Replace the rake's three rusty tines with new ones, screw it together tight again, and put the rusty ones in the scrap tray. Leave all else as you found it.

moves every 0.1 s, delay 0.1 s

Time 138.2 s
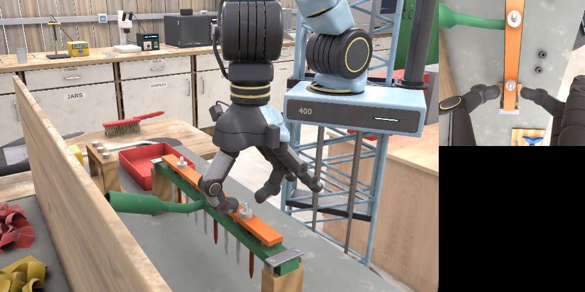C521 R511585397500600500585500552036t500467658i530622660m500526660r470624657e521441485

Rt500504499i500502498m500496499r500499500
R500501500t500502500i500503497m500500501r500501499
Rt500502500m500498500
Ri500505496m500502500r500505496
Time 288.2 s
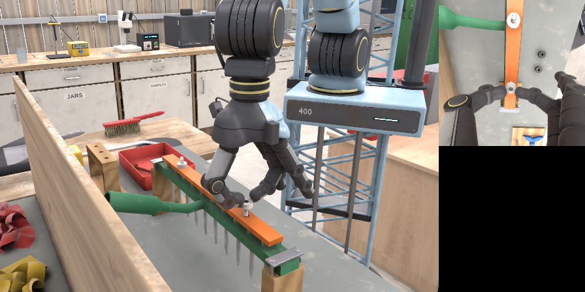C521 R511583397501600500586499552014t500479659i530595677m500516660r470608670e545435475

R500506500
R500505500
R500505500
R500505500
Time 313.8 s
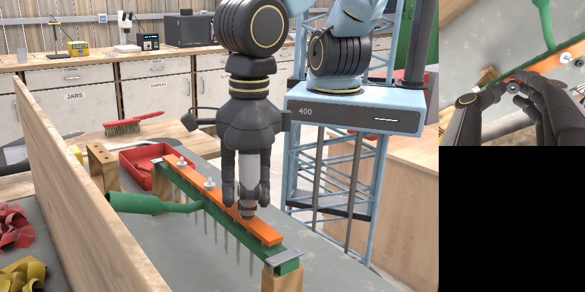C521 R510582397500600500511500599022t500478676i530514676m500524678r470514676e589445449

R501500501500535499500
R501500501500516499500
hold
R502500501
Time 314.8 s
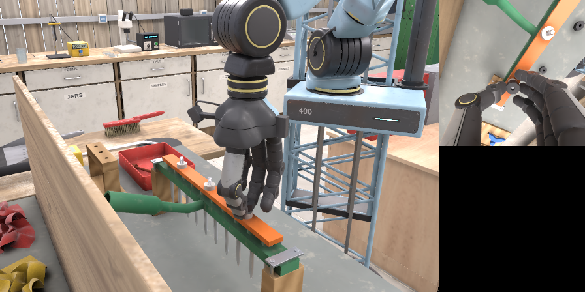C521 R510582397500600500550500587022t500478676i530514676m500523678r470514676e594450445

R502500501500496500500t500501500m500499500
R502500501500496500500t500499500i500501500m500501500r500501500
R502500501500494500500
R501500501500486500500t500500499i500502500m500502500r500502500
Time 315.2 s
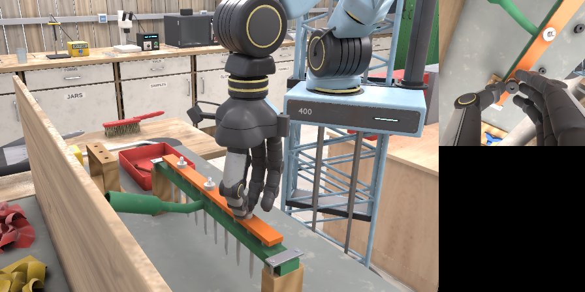C521 R510582397500600500546500589025t500476676i530514676m500524679r470514676e594449445

R500500501500475500500t500500499i500502500m500502500r500502500
R500500500500463500500t500496499i500506500m500505500r500506500
R500499500500455500500t500492499i500512501m500507499r500512501
R500499500500451501500t500492500i500511502m500505500r500512502
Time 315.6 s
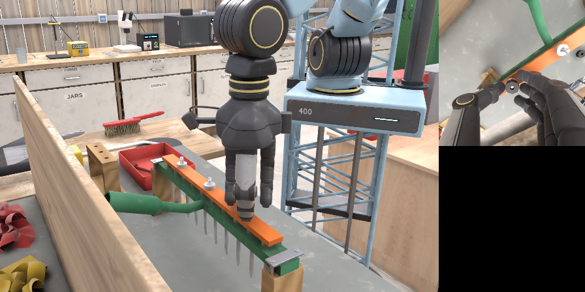C521 R510582397500600500506500600031t500473675i530518676m500528679r470518676e590446448

R500499501500450501500t500496501i500508502m500501500
R500500500500450500500i500504501r500504501
R499500500500450500500r500502500
R499499500500450500500
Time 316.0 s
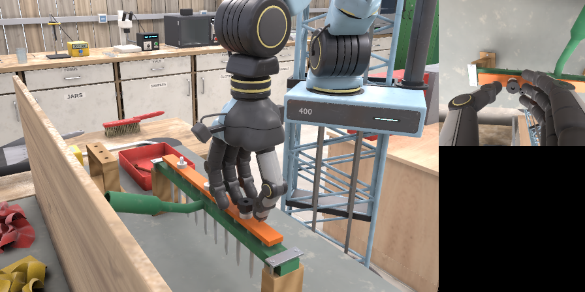C521 R510582397500600501438499578039t500468676i530528678m500530678r470528678e582441454

R500499501500450500500i500501500r500501500
R500499500500450500500
R500500500500450500500
R500500500500450500500
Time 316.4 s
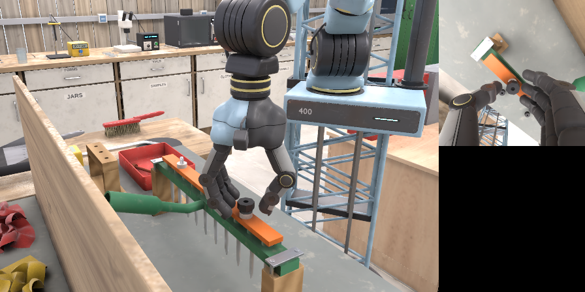C521 R510582397499600500401499517039t500468676i530529678m500530678r470529678e573437460

R500500501500450499500e484496509
R499500500500450499500
R500500500500450500500
R500499500500451500500
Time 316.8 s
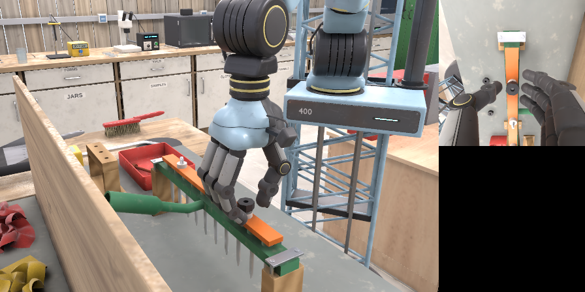C521 R510582397500600500416500446039t500468676i530529678m500530678r470529678e566436464

R500499501500452500500
R499500500500452500500
R500500500500452500500
R500500500500452500500
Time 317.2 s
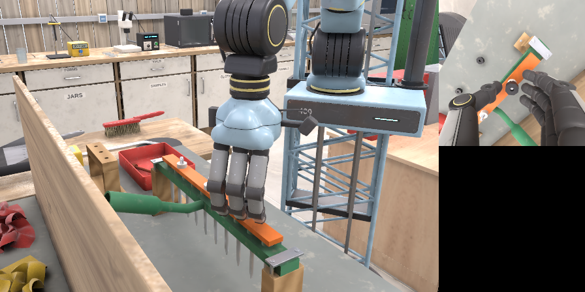C521 R510582397500600500471500404039t500468676i530529678m500530678r470529678e559434468

R500500500500453500500
R500500500500453500500
R500500500500452500500
R500500500500452500500
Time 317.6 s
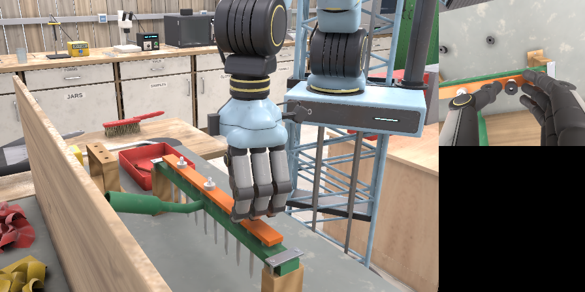C521 R510582397500600500539500408039t500468676i530529678m500530678r470529678e553434471

R499500500500452500500
R500500500500452500500
R500500501500452500500
R500500501500452500500
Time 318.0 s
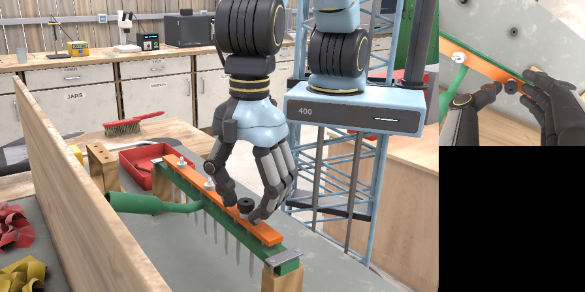C521 R510582397500600500590500455039t500468676i530529678m500530678r470529678e546434475

R500500500500451500500
R500500500501451500500e486503506
R500500500501450500500
R500500500500450500500
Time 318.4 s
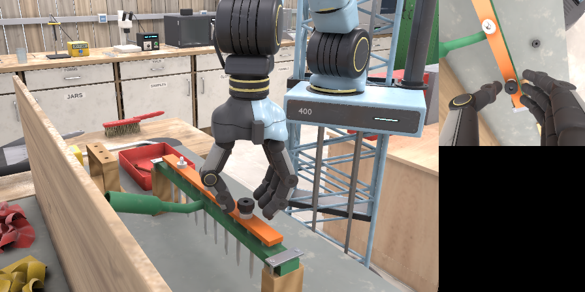C521 R510582397500600500597500525039t500468676i530529678m500530678r470529678e539435478

R499500500500450500500
R499500500500450500500
R500500500500459500500
R500500501500478500500
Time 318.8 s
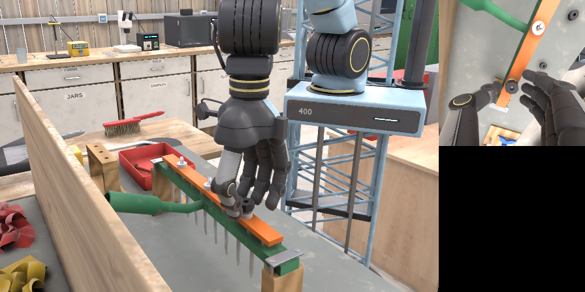C521 R510582397500600500556500583039t500468676i530529678m500530678r470529678e532437482

hold
hold
R500500500
Rt500504500i500497500m500496500r500497500
R500500500500502500500t500508500i500493500m500493500r500494500
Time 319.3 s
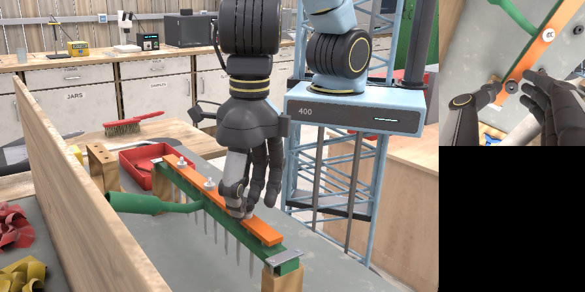C521 R510582397500600500546500589039t500468676i530529678m500530678r470529678e530437483

R500500500500504500500t500510500i500490500m500490500r500491500
R500500500500504500500t500506500i500494500m500494500r500490500
R500500500500504500500i500495500m500494500r500495500
R500500500500504500500t500502499i500499500m500498499r500499500
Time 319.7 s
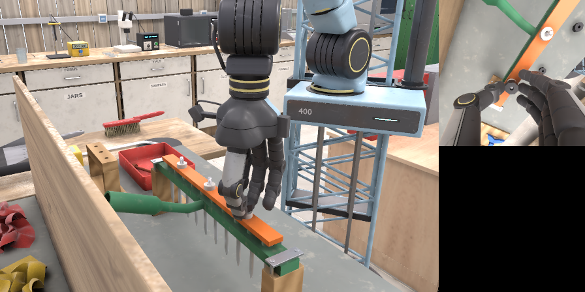C521 R510582397500600500550500587024t500475677i530521678m500522679r470521678e530437483

R500500500500508500500t500506498i500498499m500496499
R500500500500517500500t500511497i500497499m500494498r500498499
R500500500500529500500t500514495i500495498m500492497r500496498
R501500500500541500500
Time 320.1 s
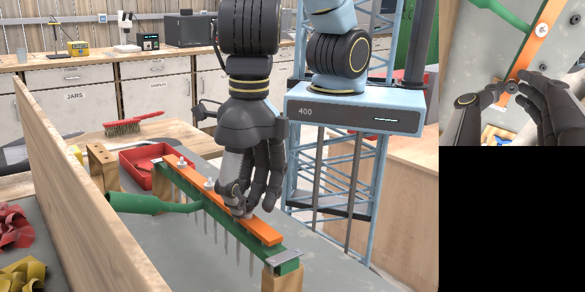C521 R510582397500600500561500579023t500476676i530518678m500522679r470519678e532437482

R501500501500548500500i500497499m500491497r500497499
R501499501500550500500e520495491
R502499501500550500500m500490497
R502499501500551500500
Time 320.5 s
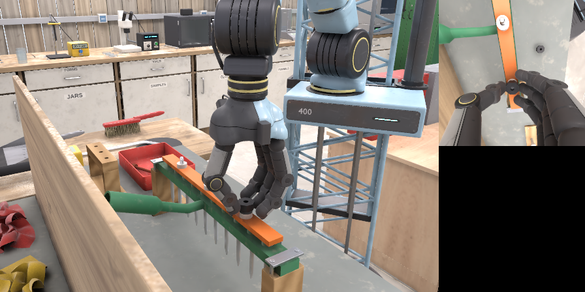C521 R510582397500600500596500526022t500478676i530514676m500523678r470515676e538435479

R502499501500551500500
R502499500500550500500
R502499500500550500500
R502499500500551500500
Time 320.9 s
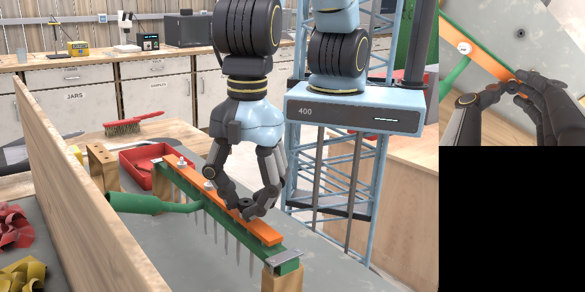C521 R510582397500600500589500455022t500477676i530514676m500523678r470515676e545434475

R502499500500551500500
R503499499500550500500
R502499499500550500500
R502499499500550500500e521500490
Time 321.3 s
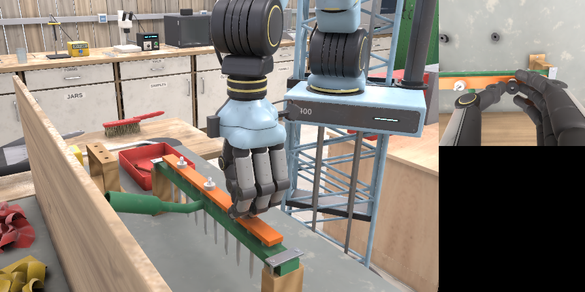C521 R510582398500600500537500407022t500477676i530514676m500523678r470515676e551434472

R502499499500550500500
R502499498500551500500
R502499498500551500500
R502499498500550500500
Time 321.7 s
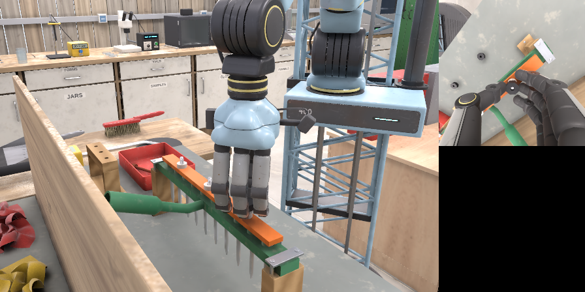C521 R510582398500600500465500406022t500478676i530514676m500523679r470515676e559435468

R502499498500550500500
R501499499500551500500
R501499498500551500500
R501499498500550500500
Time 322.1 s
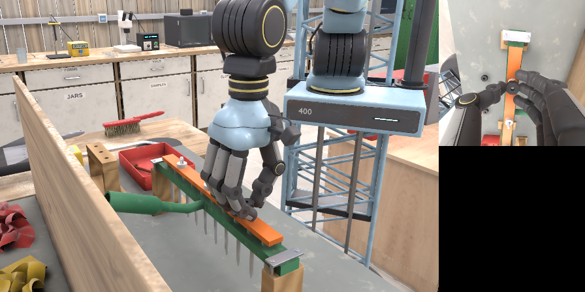C521 R510582398500600500411500454022t500478676i530514676m500523679r470515676e565436464

R500499499500550500500
R500500499500550500500
R500500499500550500500e522508486
R500499499500550500500t500510497m500488497
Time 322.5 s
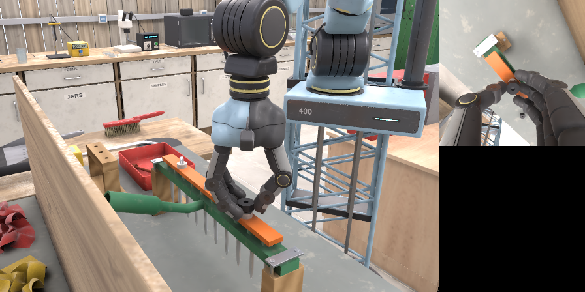C521 R510582398500600500403500524022t500479676i530514676m500524679r470515676e573437460

R500499500500550500500
R500500500500550500500
R500500500500550500500
R500500500500550500500
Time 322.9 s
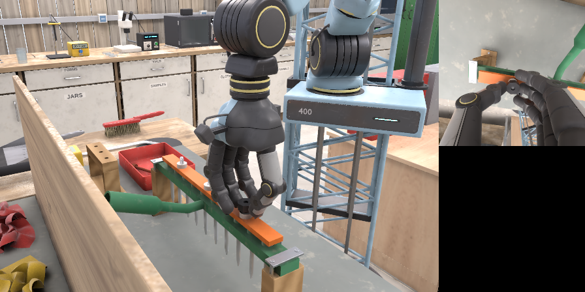C521 R510582397500600500444500583022t500479676i530514676m500524679r470515676e582441454

R501500501500550499500
R501500501500550499500i500499500m500487496r500499500
R501500501500550500500
R501500501500541500500
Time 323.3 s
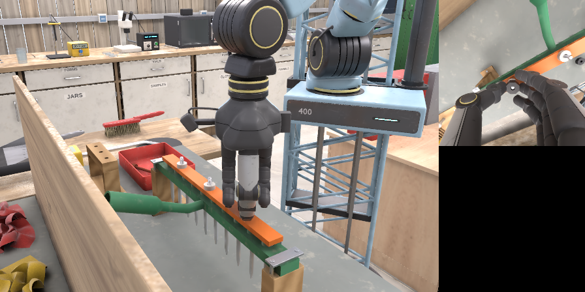C521 R510582397500600500514500599022t500478676i530514676m500523679r470514676e590446448

R502500501500522500500
hold
hold
R500500500500500500500
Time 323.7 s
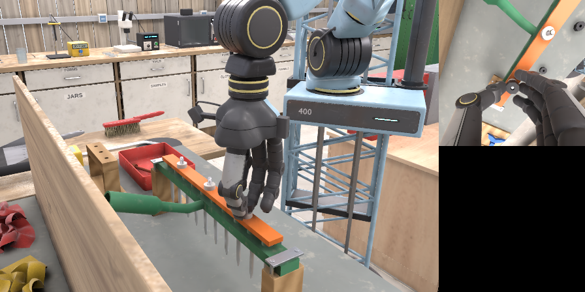C521 R510582397500600500550500587022t500478676i530513676m500523679r470514676e594449445

hold
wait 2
R500500500500500500500
hold
hold
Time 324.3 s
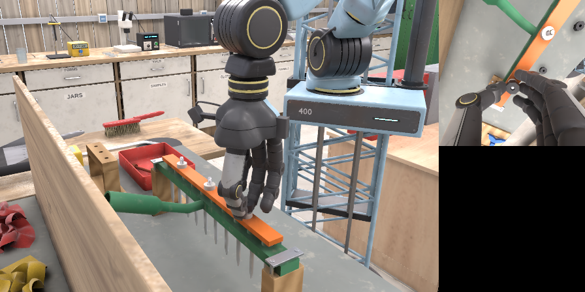C521 R510582397500600500550500586022t500478676i530513676m500523679r470514676e594449445

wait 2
R501500501500498500500t500506498m500494498
R502500501500496500500t500499500m500499500
R502500501500496500500i500501500m500501500r500501500
R502500501500494500500
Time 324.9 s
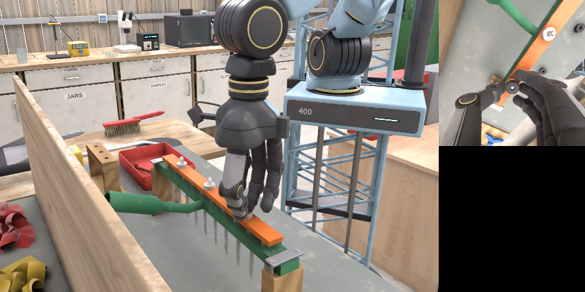C521 R510582397500600500547500588024t500477677i530513676m500524679r470514676e594449445

R501500500500486500500t500500499i500502500m500501500r500502500
R500500501500476500500i500502500m500502500r500502500
R500499501500464500500t500496499i500506500m500505499r500506500
R500499501500454500500t500492499i500512501m500507499r500511501
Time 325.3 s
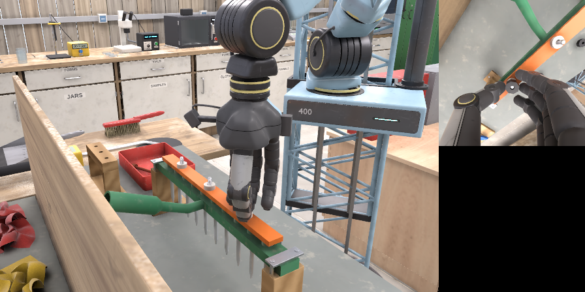C521 R510582397500600500523500597027t500475676i530515676m500525679r470516676e592447447

R500499500500450500500t500491500i500512502r500512502
R499500500500450500500t500495500m500502500
R500500500500450500500t500499500i500505501m500499500r500505501
R500500500500450500500
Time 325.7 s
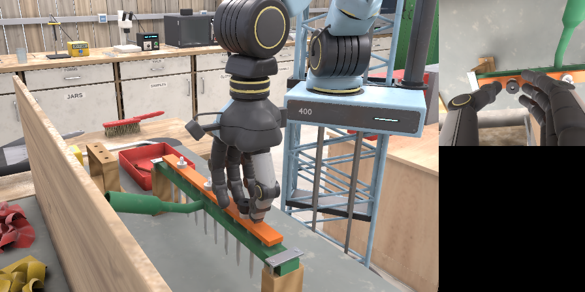C521 R510583397500600500453500588040t500467676i530527678m500531678r470528678e583442453

R500499500500450500500
R500499500500450500500
R500499500500450500500
R500500501500450500500
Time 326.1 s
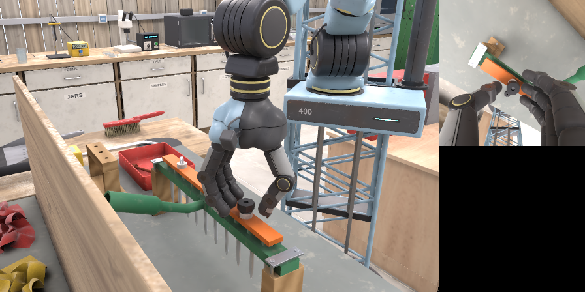C521 R510582397499600500406499534039t500468676i530529678m500530678r470529678e575438458

R499500500500450500500
R499500500500450500500
R500500500500450500500e485496509
R500499501500451500500
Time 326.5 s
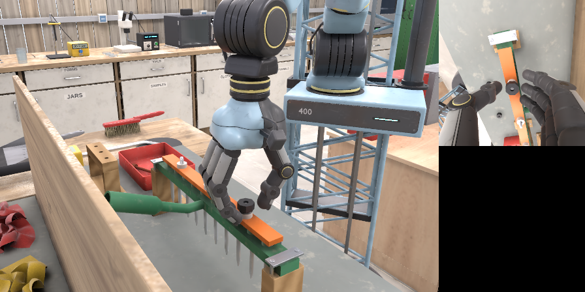C521 R510582397499600500407499462038t500468676i530529678m500530678r470529678e567436463

R500499500500452500500
R499500500500452499500
R500500500500452499500
R500500501500452500500
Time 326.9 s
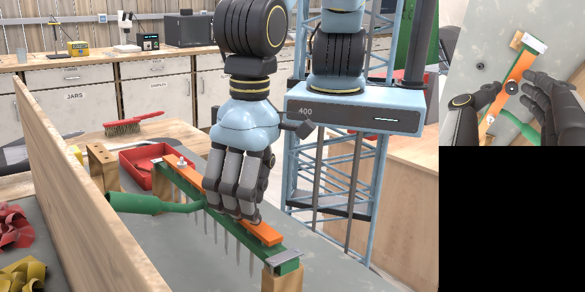C521 R510582397500600500454500411038t500468676i530529678m500530678r470529678e560435467

R500500501500452500500
R500500500500452500500
R499500500500452500500
R500499500500452500500
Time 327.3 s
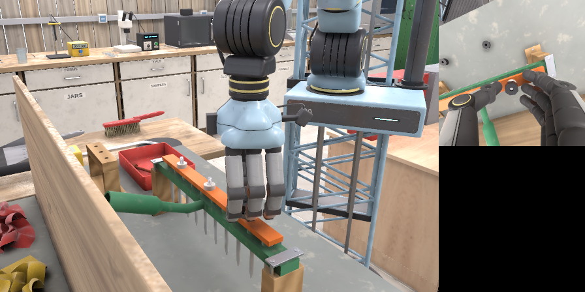C521 R510582397500600500523500403038t500468676i530529678m500530678r470529678e553434471

R500500500500452500500
R500500500500452500500
R500500500500452500500
R500500500500451500500
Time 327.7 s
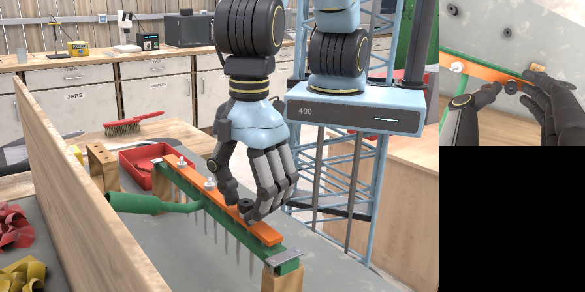C521 R510582397500600500580500441038t500468676i530529678m500530678r470529678e547434474

R500500500500451500500e487502507
R499500500500450500500
R500500500500450500500
R500500501500450500500
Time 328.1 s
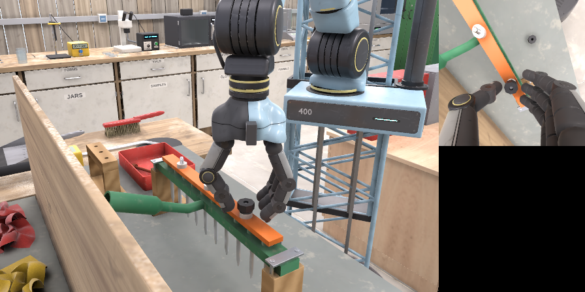C521 R510582397500600500600500509038t500468676i530529678m500530678r470529678e541435478

R500500501500450500500
R500500500500450500500
R500500500500450500500
R500500500500461500500
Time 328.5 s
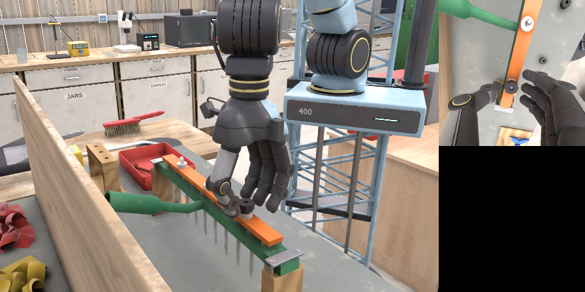C521 R510582397500600500568500573038t500468676i530529678m500530678r470529678e533436481

R500500500500480500500
hold
hold
hold
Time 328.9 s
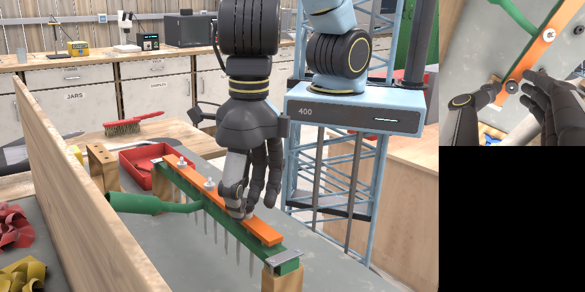C521 R510582397500600500546500589038t500468676i530529678m500530678r470529678e529437483

R500500500500502500500t500503500i500497500m500496500r500497500
R500500500500503500500t500507500i500493500m500493500r500493500
R500500500500504500500t500510500i500490500m500490500r500490500
R500500500500504500500t500511500i500494500m500495500r500490500
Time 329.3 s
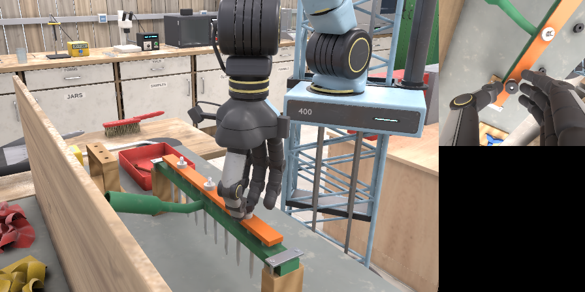C521 R510582397500600500548500587030t500472676i530525678m500525678r470525678e529437483

R500500500500504500500t500505500i500495500m500499500r500495500
R500500500500505500500t500501499i500499500m500498499r500501500
R500500501500514500500t500505498i500498499m500494498r500500499
R500500501500524500500t500509496i500496498m500492497r500497498
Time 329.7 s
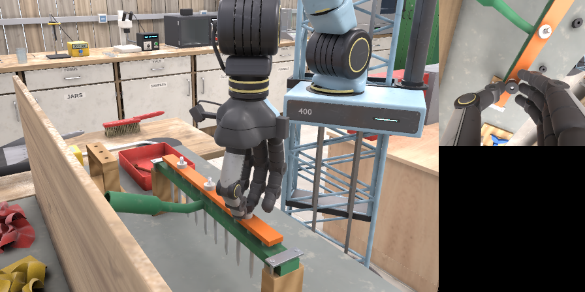C521 R510582397500600500555500583024t500476676i530519678m500523678r470519678e530437483

R500500500500536500500t500511496i500496498m500492498r500496498
R501500500500545500500t500511496i500496499r500496499
R501499501500550500500m500492498
R501499501500551500500i500499500
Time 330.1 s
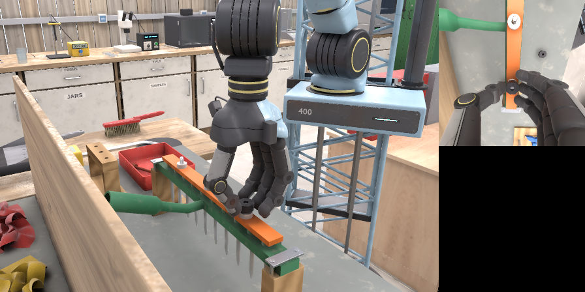C521 R510582397500600500591500542022t500477675i530515676m500522678r470515676e535436480

R501500501500550500500e520496490
R502500500500550500500m500491498
R502499500500551500500
R502499500500551500500t500511496
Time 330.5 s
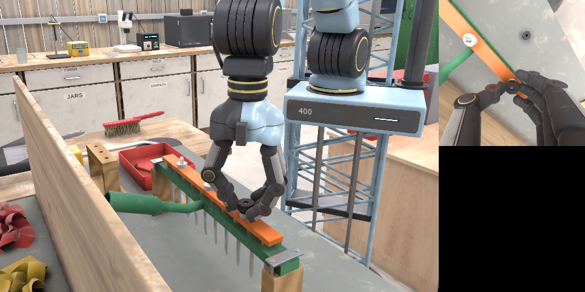C521 R510582397500600500596500470022t500477675i530514676m500522678r470514676e542435476

R502500500500550500500
R502500500500550500500
R502500500500550500500
R502500499500550500500m500491497
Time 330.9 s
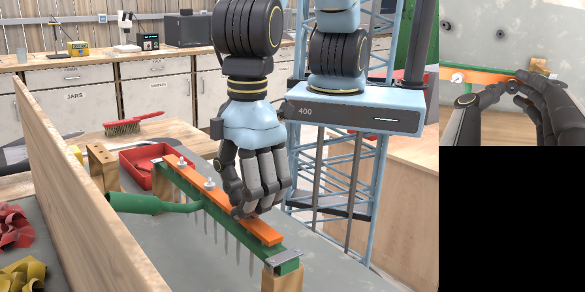C521 R510583398500600500551500414022t500477675i530514676m500522679r470514676e549434473

R502499499500550500500
R502499499500551500500
R502500499500551500500
R502500499500550500500
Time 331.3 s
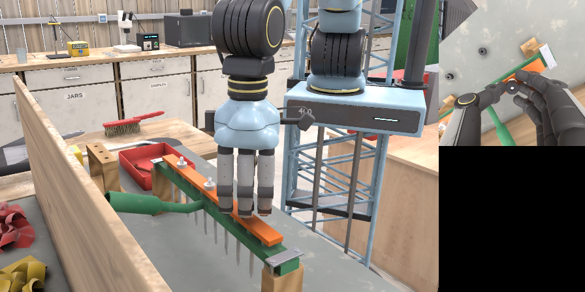C521 R510583398500600500481500402022t500477675i530514676m500523679r470514676e555434470

R502500499500550500500e520502489
R501500499500550500500
R501500498500550500500
R501500498500550500500
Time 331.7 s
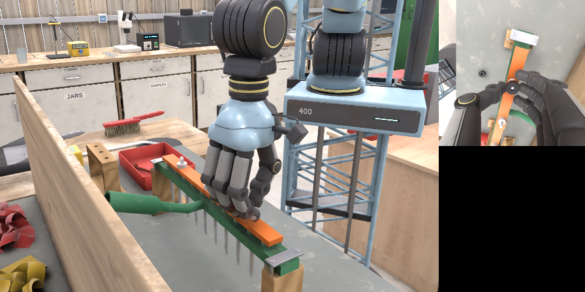C521 R510583398500600500420500439022t500478675i530514676m500523679r470514676e563435466

R501499498500551500500
R501499499500551500500
R500500499500550500500
R500500499500550500500t500509497i500499500m500488497
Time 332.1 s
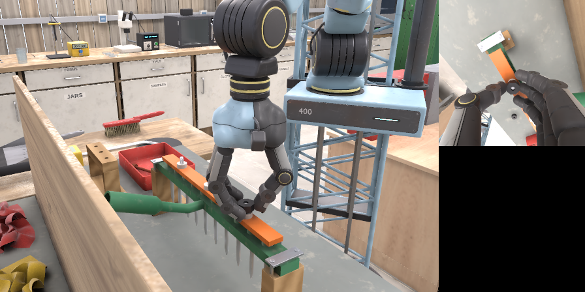C521 R510583398500600500400500508022t500478675i530514676m500524679r470514676e570437461

R500500499500550500500e521508486
R500500499500550500500
R500500500500550500500
R500500500500550499500
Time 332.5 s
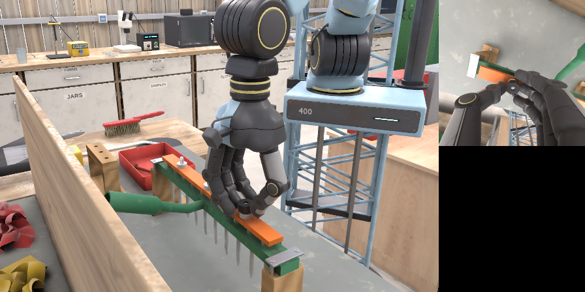C521 R510583397499600500431499573022t500478675i530514676m500524679r470514676e578440456

R500500500500550499500
R500500500500550500500
R501500501500550500500
R501500501500550500500e523515485
